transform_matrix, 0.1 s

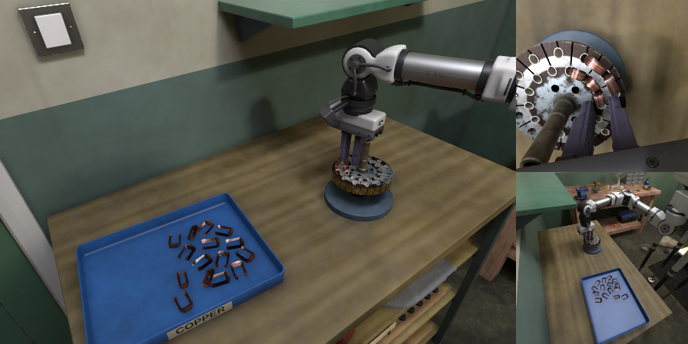R 775 -69 95, -1 1 -100, 86 51 0, 17. Base. Camera 202 284 522, 79 -18 -58, -26 -97 -5
matrix: -0.509 0.861 -0.008 0.775 0.861 0.509 0.005 -0.069 0.009 -0.005 -1.000 0.095; gripper: 0.017
base: 0.000 0.000 0.000

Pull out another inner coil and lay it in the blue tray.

gripper: 0.000
